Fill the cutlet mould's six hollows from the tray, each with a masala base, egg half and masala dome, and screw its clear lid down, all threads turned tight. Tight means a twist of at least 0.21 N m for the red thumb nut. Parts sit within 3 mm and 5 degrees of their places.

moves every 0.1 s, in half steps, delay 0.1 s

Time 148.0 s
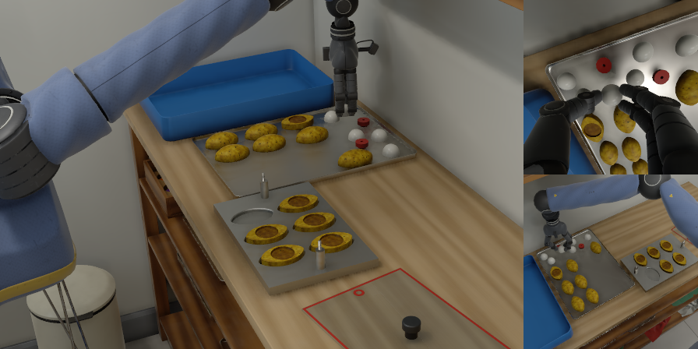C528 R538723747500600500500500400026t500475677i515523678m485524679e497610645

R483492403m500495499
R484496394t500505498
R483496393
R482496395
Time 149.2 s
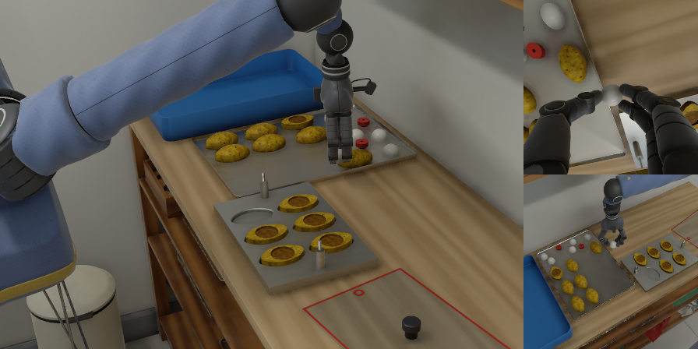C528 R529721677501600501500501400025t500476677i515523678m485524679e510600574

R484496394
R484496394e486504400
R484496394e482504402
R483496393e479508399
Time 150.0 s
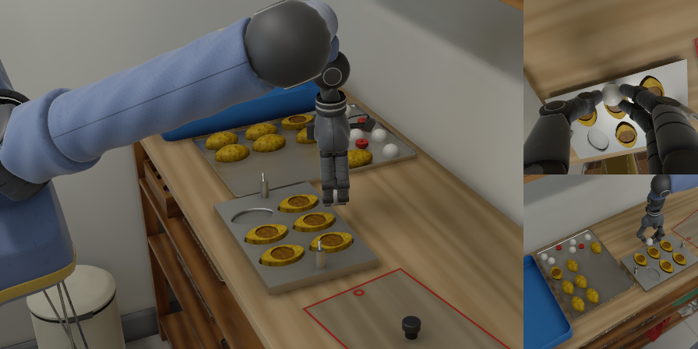C528 R524720633500600501500501400025t500476677i515523678m485524679e502603533

R485498409e468526414
R486504428e473522433
R492506452e482520455
R496506474e492514475
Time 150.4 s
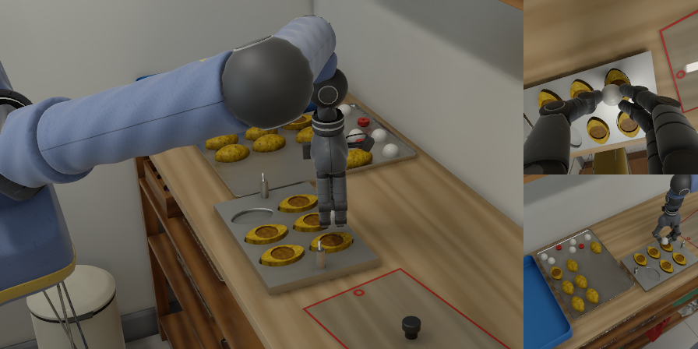C528 R521722614500600501501501400025t500476677i515523678m485524679e494609511

R497504488
hold
hold
hold
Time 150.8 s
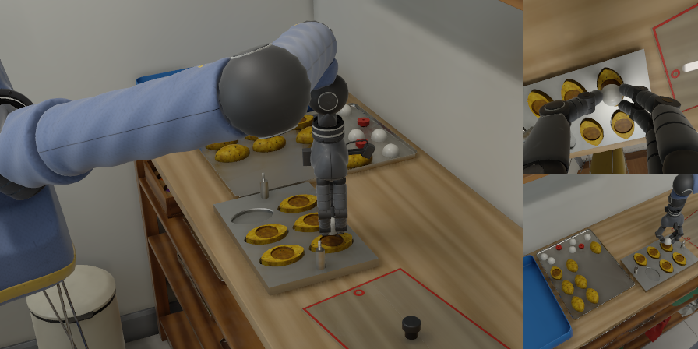C528 R521722612500600500500500400025t500476677i515523678m485524679e494610510

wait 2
R498504501
R497512503
R497518503
R498520501
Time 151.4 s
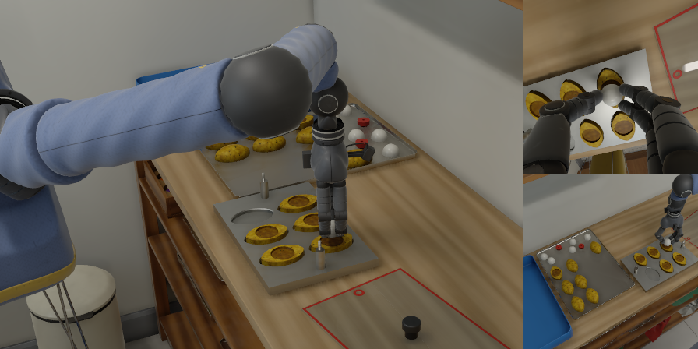C528 R521725612500600500500500400025t500476677i515523678m485524679e495611511

R498518501
R498510501
R496504501
hold
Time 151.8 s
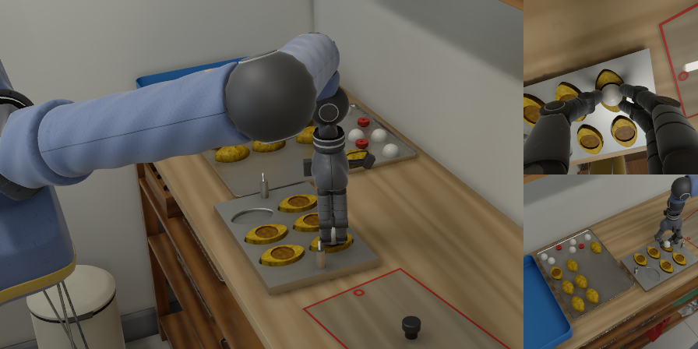C528 R521729612500600500500500400025t500476677i515523678m485524679e496613511

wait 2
Rt500502499i500498499m500497499
Rt500499500i500499500m500499500
Rt500499500i500502500m500502500
Rt500498500i500503500m500503500
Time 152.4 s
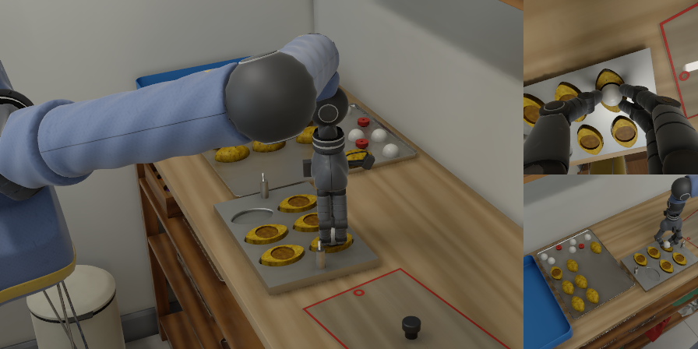C528 R521729612500600500500500400027t500474677i515523678m485524679e496613511

Rt500497500i500505500m500505500
Rt500491500i500510500m500509500
Rt500484500i500516500m500515499
hold
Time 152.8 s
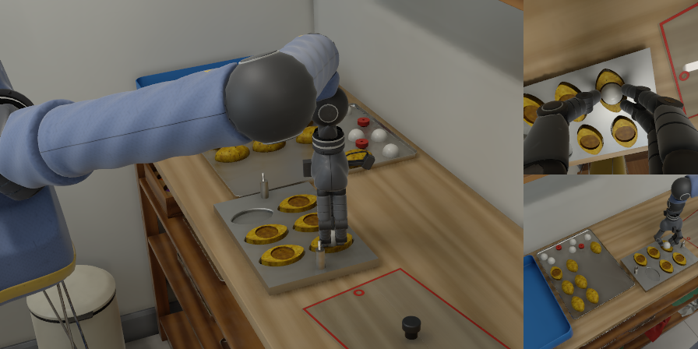C528 R521729612500600500500500400035t500471677i515528678m485529679e496613511

hold
hold
hold
hold
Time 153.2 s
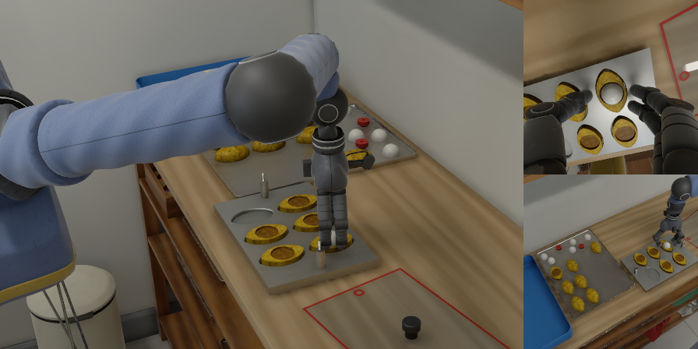C528 R521729612500600500500500400062t500457677i515541678m485542678e496613511

R498490501
R498480501
R497466503
R496450506e488478498
R495450521500502500500
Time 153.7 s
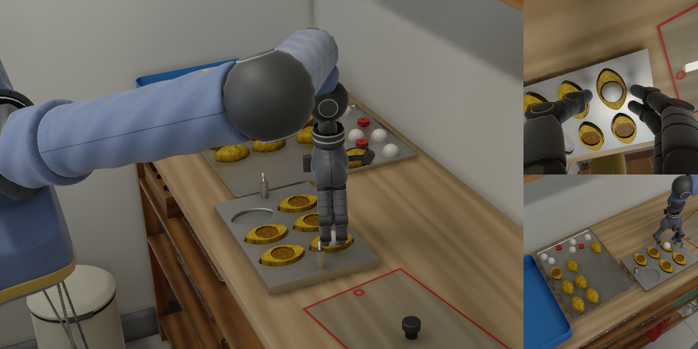C528 R521724613500600500500500400062t500457677i515541678m485542678e494610511

R494464543500504500500
R495484569500506500500
R494496593500508500500e533476584
R490500605500510500500e535474600
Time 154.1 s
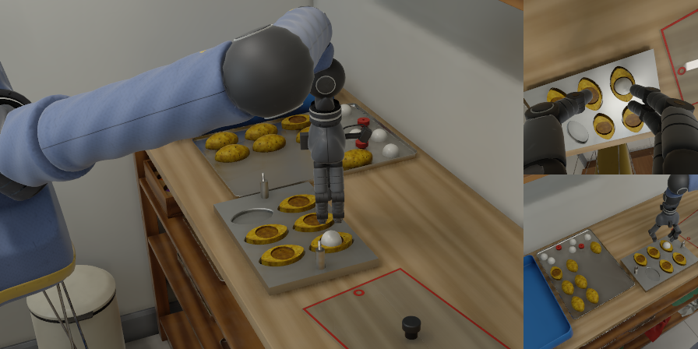C528 R520718624500600500497500400062t500457677i515541678m485542678e499603525

R489498612500510500500e534480603
R488500610500510500500e532488601
R490500610502510499500e527492601
R490500610502510499500e525496600
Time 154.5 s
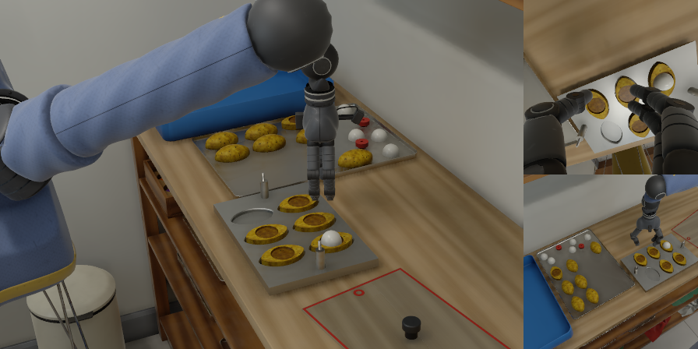C528 R518718648500600499489499401062t500457677i515541678m485542678e505598549

R491500613502508499500e521500601
R490502611502508499500e516502601
R490500611502510499500e514504600
R490500611502510499500e510506601
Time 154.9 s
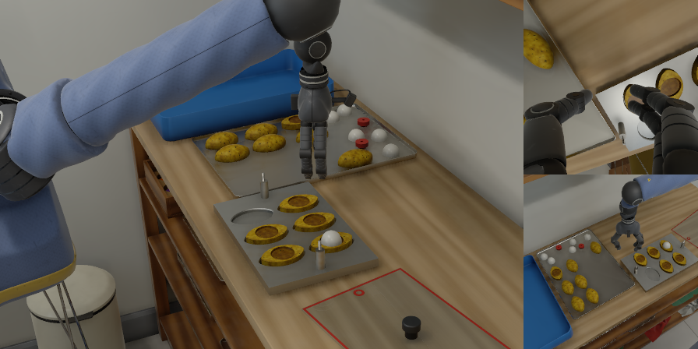C528 R517719673500600499482499402062t500457677i515541678m485542678e509597573

R488500610502510499500e506508601
R490500610502510499500e501510601
R490500611502510499500e497514602
R490500611502510499500e495516601
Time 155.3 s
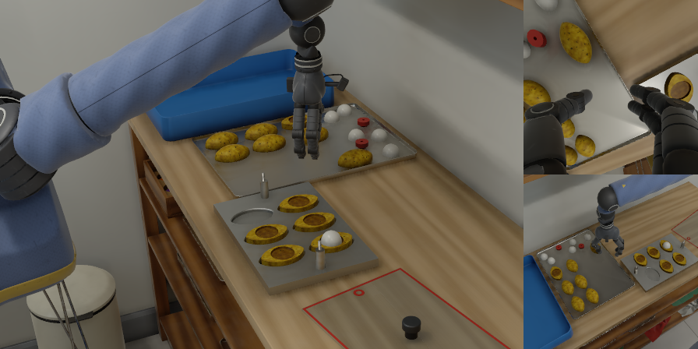C528 R515720697500600499474499403062t500457677i515541678m485542678e508599597

R490502611502510499500e491518602
R490500611501510497500e487518602
R488500610501510497500e482522602
R489500612502510499500e476522602
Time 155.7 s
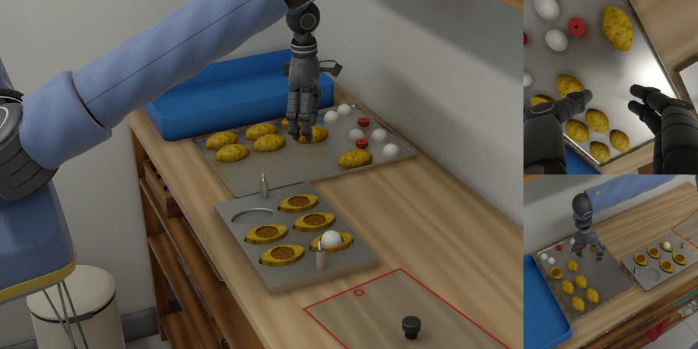C528 R513721722500600499467499406062t500457677i515541678m485542678e504602621

R490502611502510499500
R491502607501508497500
R491502602501508497500
R492506587502508499500
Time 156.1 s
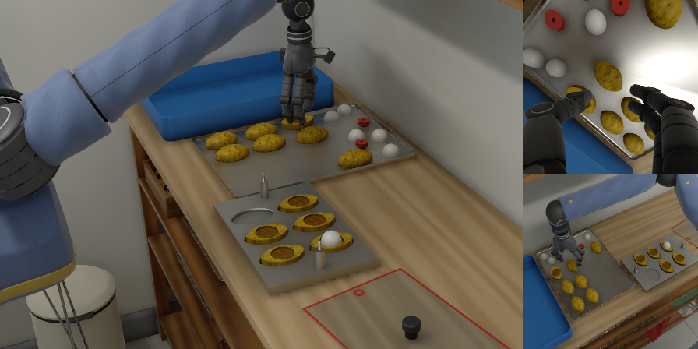C528 R511721746500600499461499408062t500457677i515541678m485542678e497606643

R492512568502506499500
R497510542
R497508520
hold
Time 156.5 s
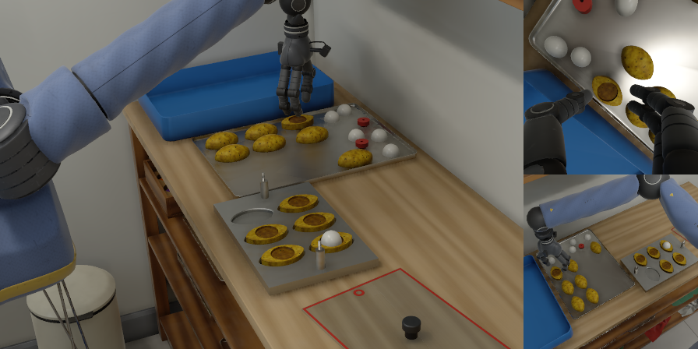C528 R510724759499600499457499410062t500457677i515541678m485542678e493611653

R498500501
R498498501
hold
hold
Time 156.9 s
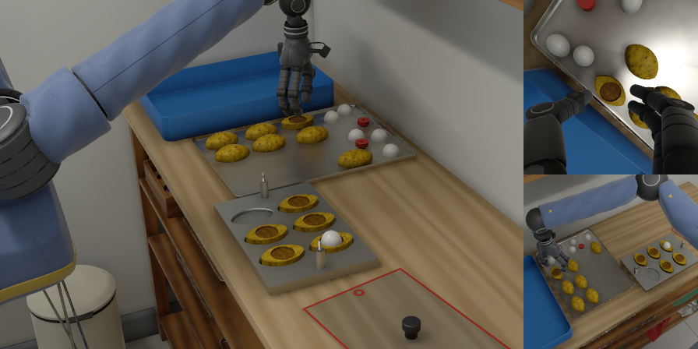C528 R510725759500600500457500410062t500457677i515541678m485542678e493611653

hold
R497504499t500495500i500505500m500505500
R496514500
R496526500
R496534501
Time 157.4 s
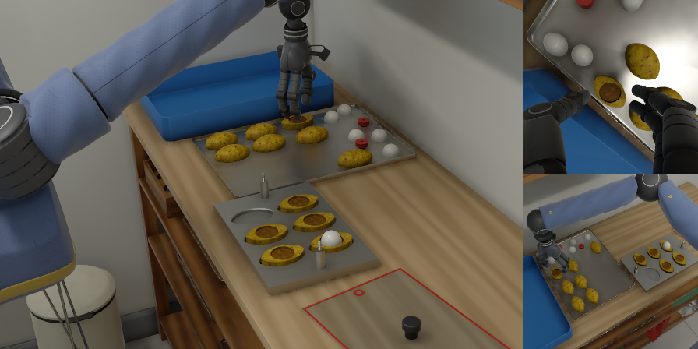C528 R510728759500600500457500410070t500453677i515546678m485546678e494613654

R497532499
R497526499
R498516501
R496510501501498497500
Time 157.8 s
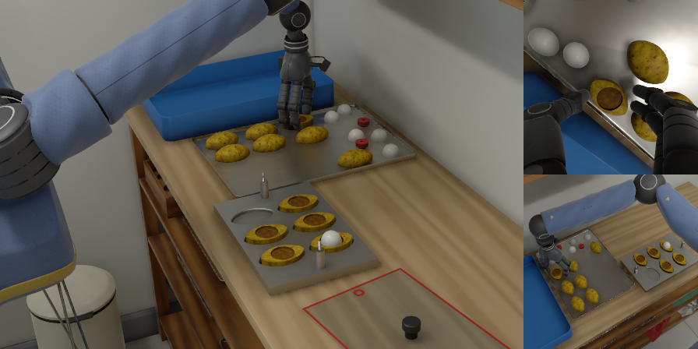C528 R510734759500600500457500410071t500453677i515546678m485546678e495617654

R496506501
R498500501500500500500
hold
hold
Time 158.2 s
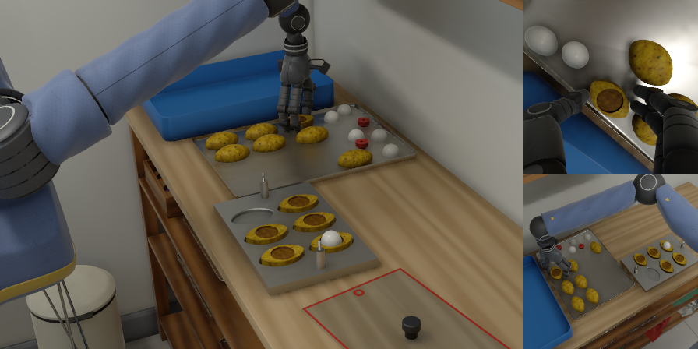C528 R510735759500600500458500409071t500453677i515546678m485546678e495617654

R496498500t500504500i500496500m500496500
Rt500505500i500495500m500495500
Rt500505500
Rt500505500i500495500m500495500
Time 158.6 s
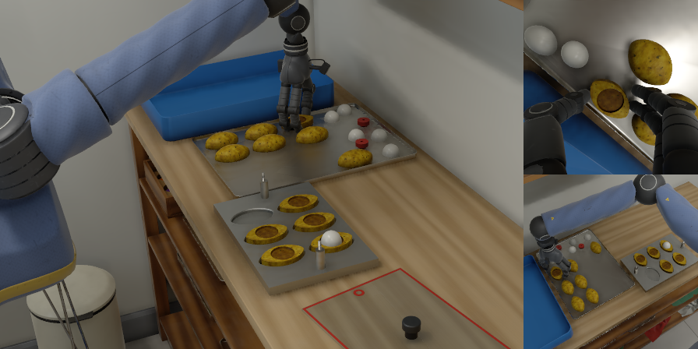C528 R510735759500600500458500409065t500456677i515543678m485543678e495617654

Rt500500499i500495500m500500501
Rt500499500i500495500
Ri500495500
Ri500495500m500500499
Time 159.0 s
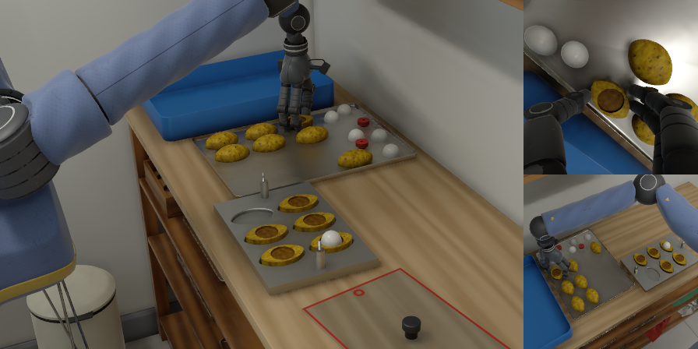C528 R510735759500600500458500409062t500456677i515537678m485544679e495617654

R498498501i500495500
Ri500495500
Ri500495500
Ri500495500
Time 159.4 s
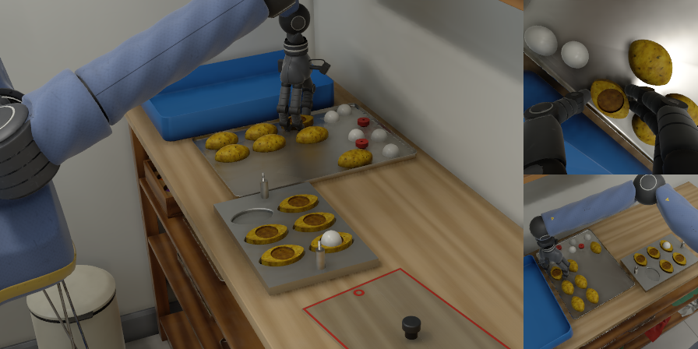C528 R510735759500600500458500409060t500455677i515532678m485543678e495617654

Ri500495500
Ri500495500
Rt500503499i500499499m500498500
Rt500507499i500498499m500496500
R498496501
R498488501i500496499
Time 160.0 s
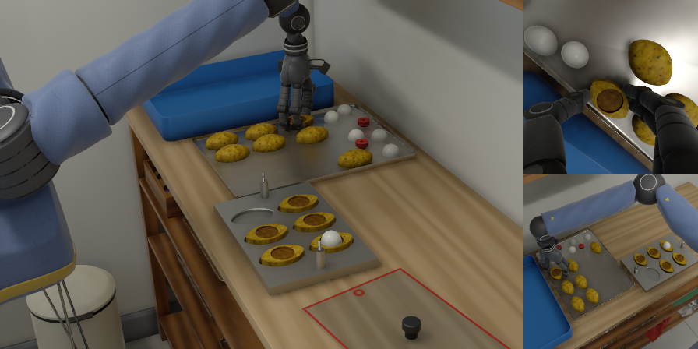C528 R510735759500600500458500409056t500457676i515529678m485542678e495617654

R497476499i500495499m500496500
R497454497e490474497
R494438491
R489438472
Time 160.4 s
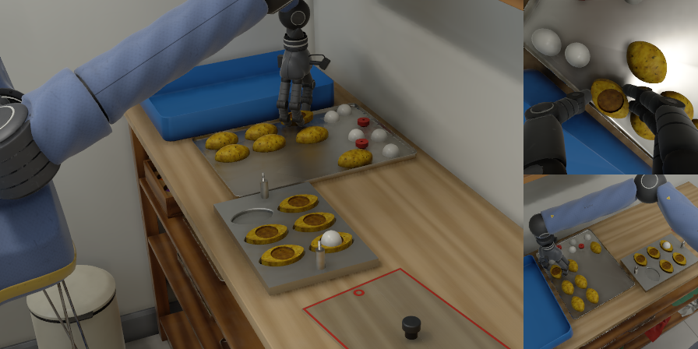C528 R510728759500600500458500409055t500458677i515529678m485541678e494611652

R485450450
R481466426
R477478410500498500500
R475486400
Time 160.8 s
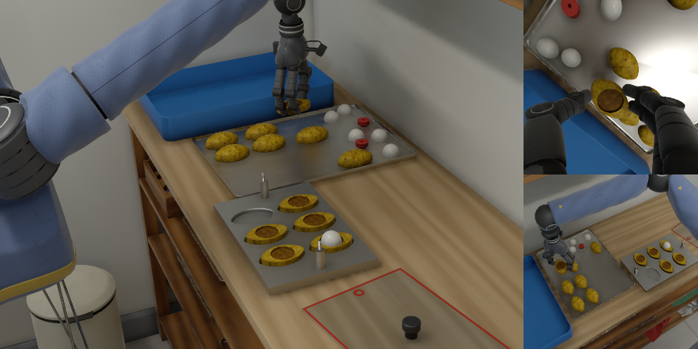C528 R507720748501600500458501409055t500458677i515529678m485541678e497605641

R473486399499498503500
R473484399e523480411
R472486397496498501500
R472486397498498501500
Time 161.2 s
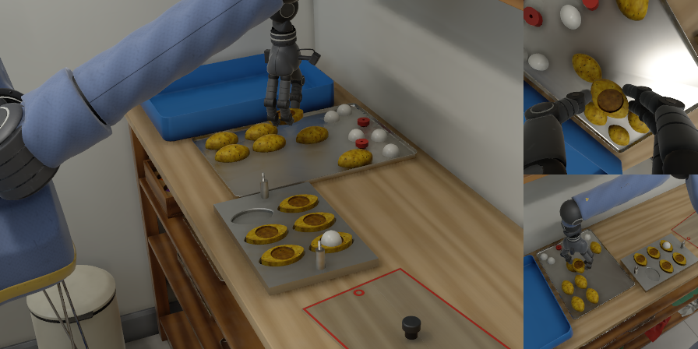C528 R502716723501600501459501409055t500458677i515528678m485541678e505599615

R473486399
R475486398499498503500
R475486398e506490412
R472488397496498501500
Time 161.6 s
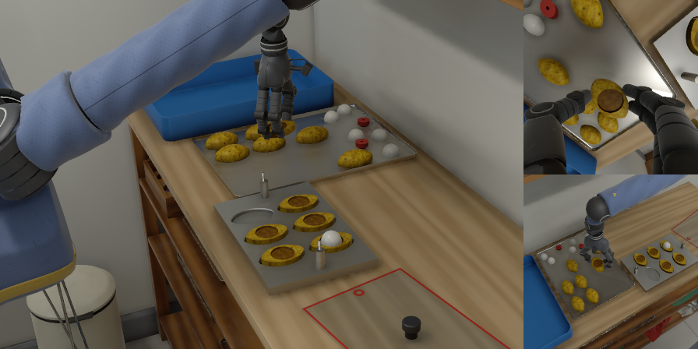C528 R497714701501600501461502408055t500458677i515528678m485541678e507596593

R470488398
R472492397498498501500
R475496398
R475496398e494506403
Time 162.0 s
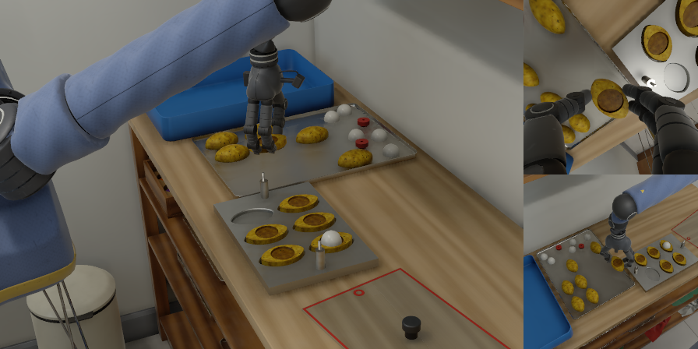C528 R492712681501600501462501408055t500458677i515528678m485541678e508595577

R473498399496498501500e492506404
R472502397e490510403
R474508401498498501500e489518401
R478526416e495530418
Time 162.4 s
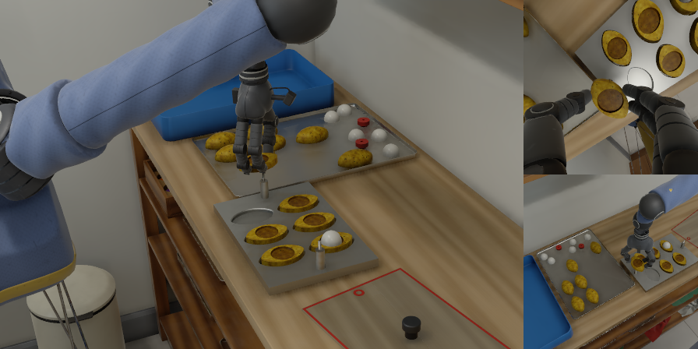C528 R486713655501600501463501407055t500458677i515528678m485541678e505598550

R482540434e502538441
R488546459e508536467
R492540480e509530486
R494526491e508520493
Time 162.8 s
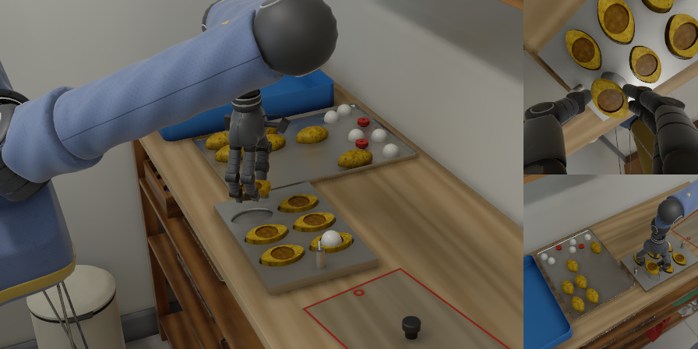C528 R483720643501600501463501407055t500458677i515528678m485541678e506603542

R497510497
R497502499
hold
hold
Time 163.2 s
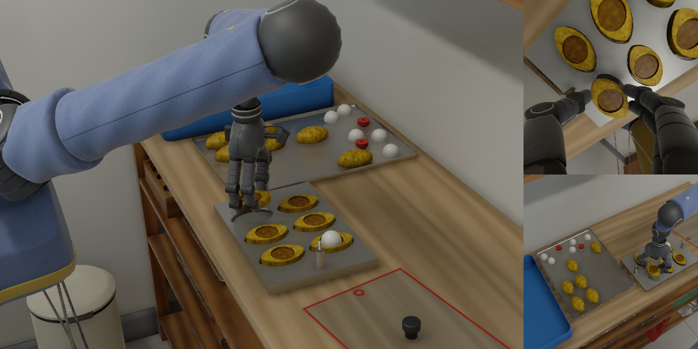C528 R483725642500600500463500407055t500458677i515528678m485541678e507605542

R498498501
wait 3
R497506499500498500500
R499514498500496500500
R499520498500496500500
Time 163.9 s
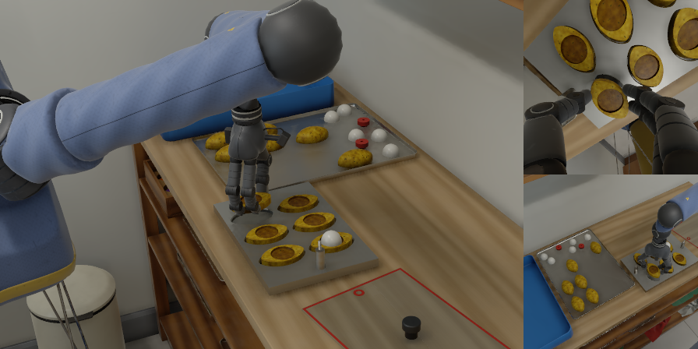C528 R483727641500600500465500406055t500458677i515528678m485541678e507607542

R497520499
R498518501
R498512501
R496506501
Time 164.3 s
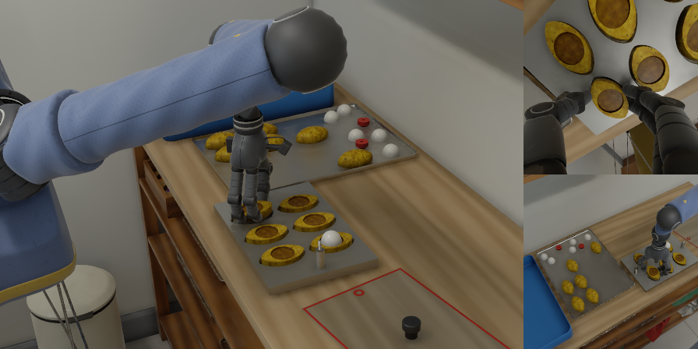C528 R483731641500600500466500406055t500458677i515528678m485541678e509610543

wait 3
Rt500502500i500498500m500498500
Rt500499500i500499500m500499500
Rt500498500i500502500m500502500
Rt500497500i500503500m500503500
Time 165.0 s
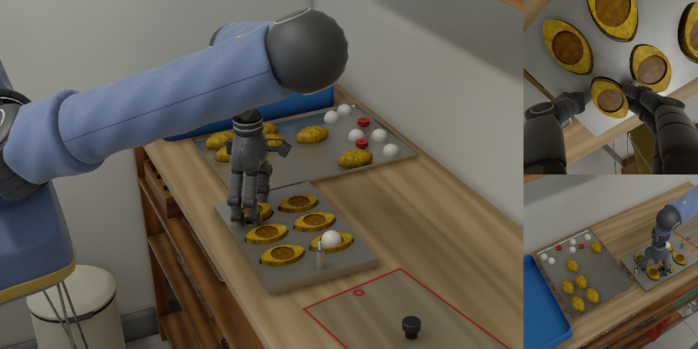C528 R483731641500600500466500406056t500457677i515529678m485541678e509610543

Rt500497500i500504500m500505500
Rt500494500i500511500m500507500
Rt500497500i500515500m500504500
R498498501m500501500
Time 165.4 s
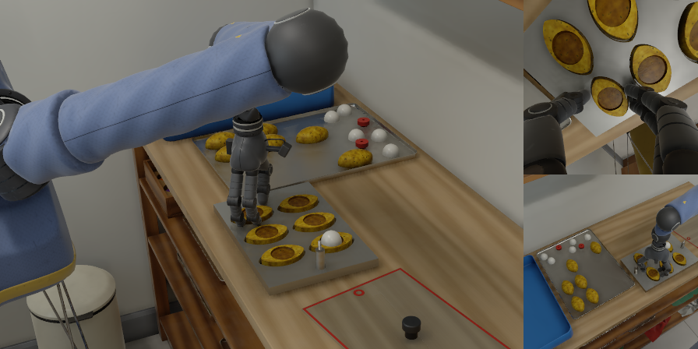C528 R483731641500600500466500406067t500452677i515536678m485547678e509610543

hold
hold
R498492501
R498482501i500501500
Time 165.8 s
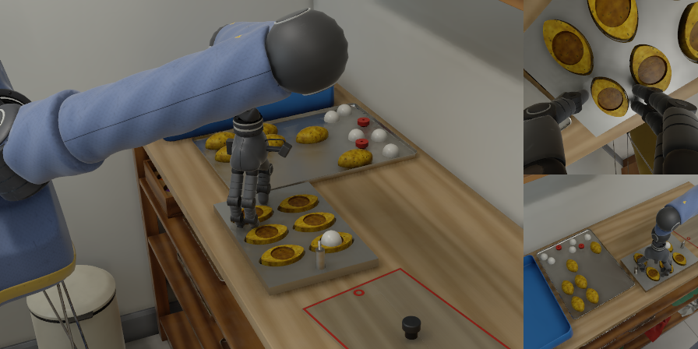C528 R483731641500600500466500406072t500451677i515545678m485547678e509610543

R498464505e488480492
R501444514e485468495
R509432533500494500500e487464510
R517432554498486501500e493462531
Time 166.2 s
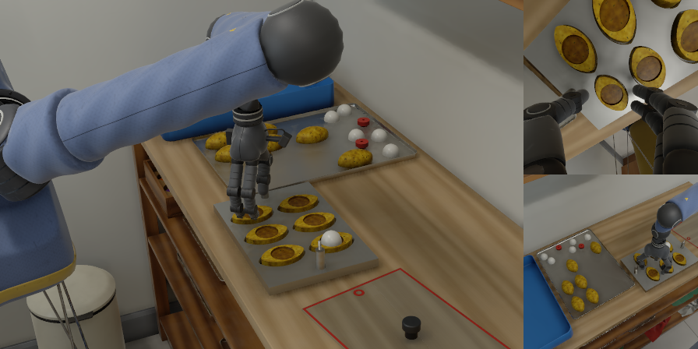C528 R484722643500600500466501406073t500451677i515546678m485547678e506603544

R527446573498478501500e499468556
R534470590500472500500e507478572
R535490598500466500500e512488585
R535496600499464498500e514494589
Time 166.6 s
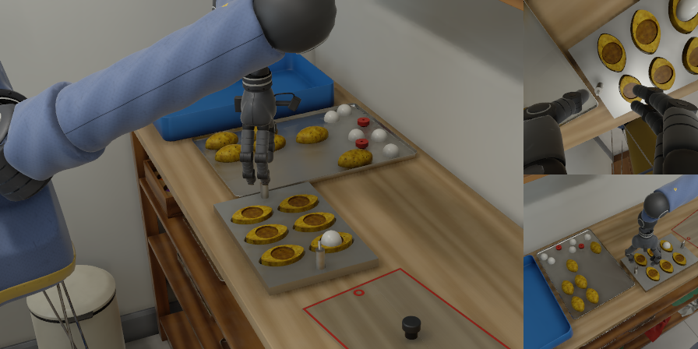C528 R491713660500600500484500401073t500452677i515546678m485547678e507596561

R535498598501464497500e509498587
R535498598502464499500e506498586
R535500598502464499500e503500589
R537504599501464497500e501502590
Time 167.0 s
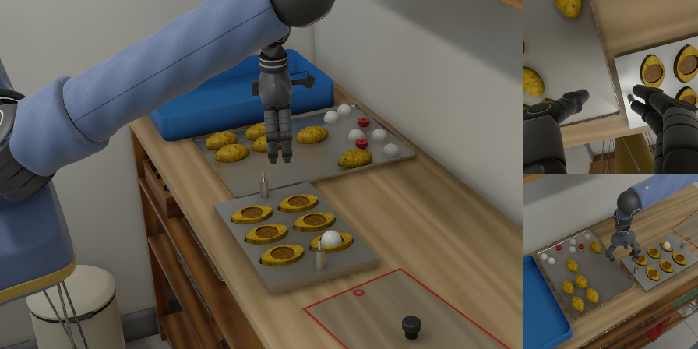C528 R499713682499600499512499401073t500452677i515546678m485547678e507595582

R537506599501464497500e497504591
R535508600501464497500e496506592
R536510602503464497500e492510594
R538510601504464499500e488512595
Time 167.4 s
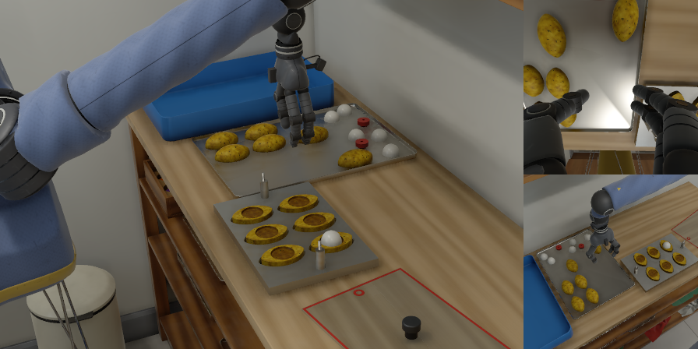C528 R507715704499600499538499408073t500452677i515546678m485547678e506595603

R537510599502464499500
R537510599501464497500
R536510602501464497500
R536508602501464497500
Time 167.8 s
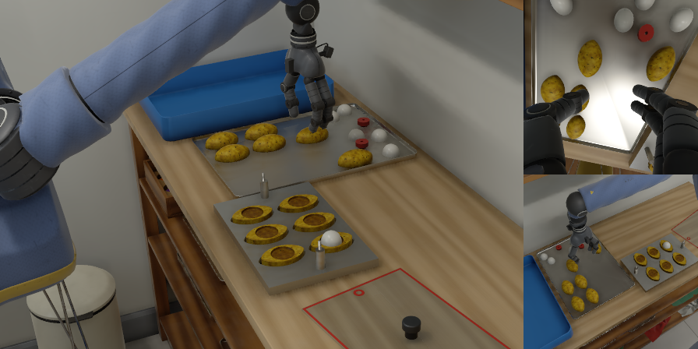C528 R515718727499600499562500422073t500452677i515546678m485547678e500598626

R537510599503464497500
R537510599503464497500
R538510597501464497500
R535512594501466497500
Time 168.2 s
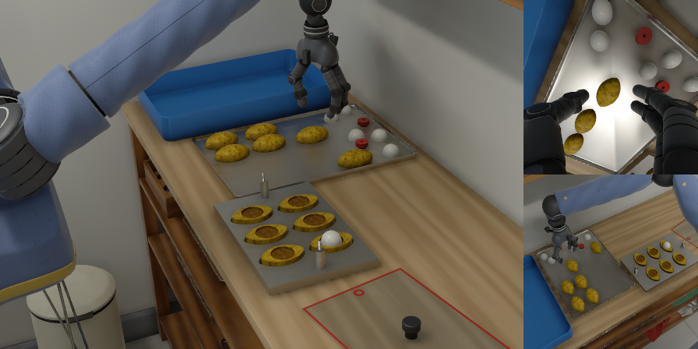C528 R524720749499600500581501442073t500452677i515546678m485547678e491603649

R530514581501472497500
R522516560501480497500
R513514538503488497500
R507510517
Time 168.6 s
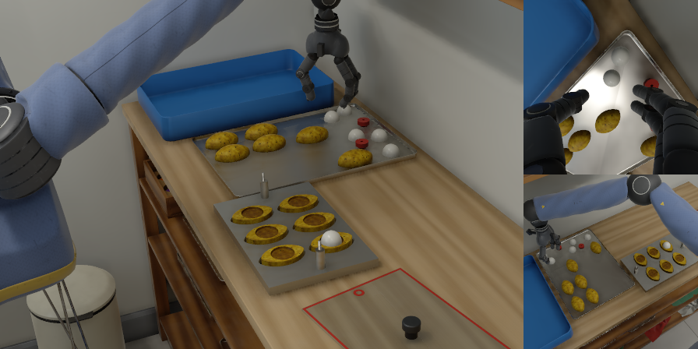C528 R530724765499600499591501458073t500452677i515546678m485547678e484610665

R503504503501500497500
R500500500
hold
hold
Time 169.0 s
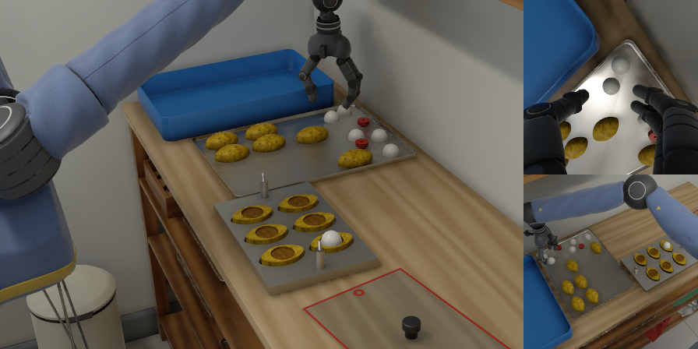C528 R531725766500600500591500459073t500452677i515546678m485547678e484611665

hold
Rt500508500i500492500m500492500
Rt500512500i500488500m500488500
R496498501t500512500i500488500m500488500
Rt500512500i500488500m500488500
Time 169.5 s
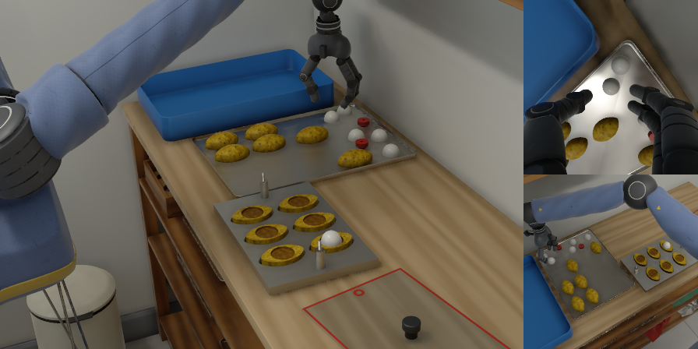C528 R531725766500600500591500459053t500461677i515537678m485538678e484611665

Rt500503499i500498499m500497499
Rt500506499i500496499m500495499
Rt500501500i500499500m500499500
Rt500504500i500496500m500497500
Ri500498500
Ri500499500
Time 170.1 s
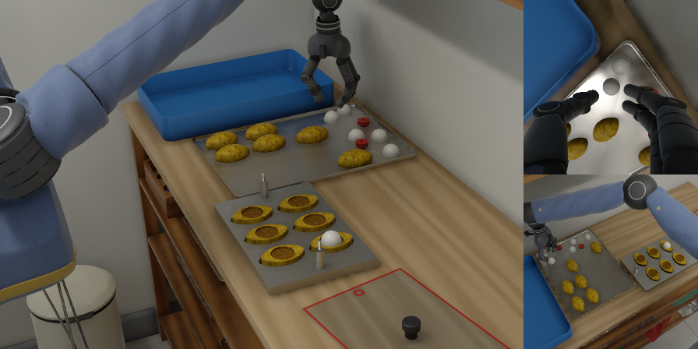C528 R531725766500600500591500459036t500471676i515529678m485530678e484611665

Rt500505499i500497499m500496499
Rt500501500i500499500m500499500
R497502499t500503500i500497500m500497500
R498508501t500497501i500500501m500500501
R499518503
R499530503m500501500
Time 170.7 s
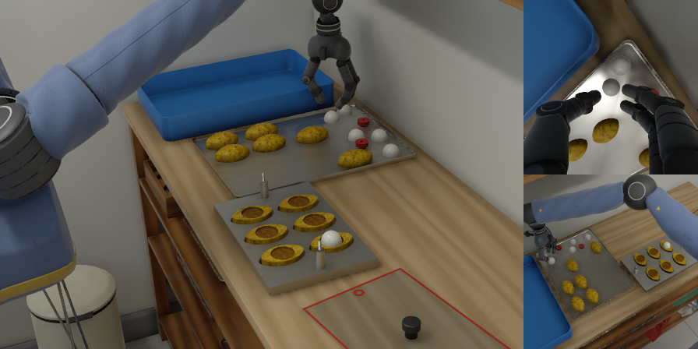C528 R531727766500600500591500459034t500472676i515528678m485528678e484612666

R499536503t500499500
R498530501
R497520499
R497514499
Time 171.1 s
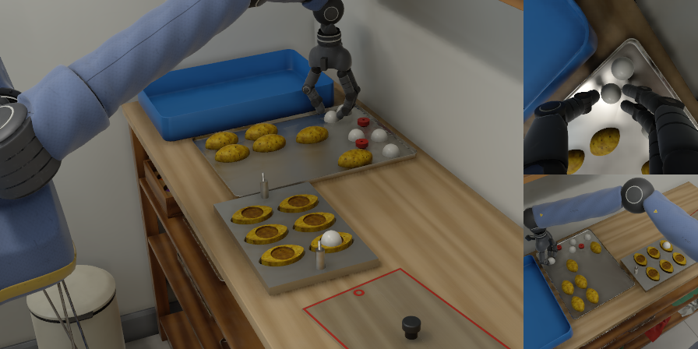C528 R531734767500600500591500459036t500470677i515528678m485529678e485616667

R496508500
R496502501
R498498501
hold
hold
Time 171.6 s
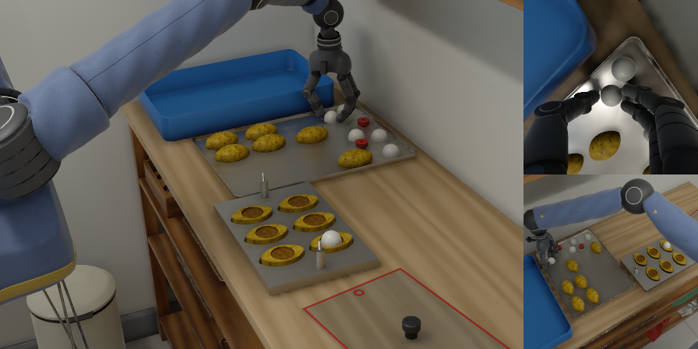C528 R531736767500600500591500459036t500470677i515528678m485529678e486617667

Rt500505500i500495500m500495500
hold
Rt500505500i500495500
Rt500505500i500495500m500495500
Rt500499500i500495500m500501500
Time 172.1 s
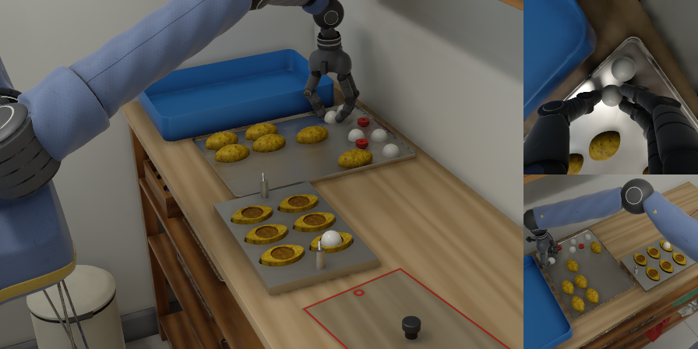C528 R531736767500600500591500459028t500474677i515524678m485525678e486617667

Rt500501500i500499500m500499500
Rt500504499i500497499m500497499
Rt500506498i500498499
hold
hold
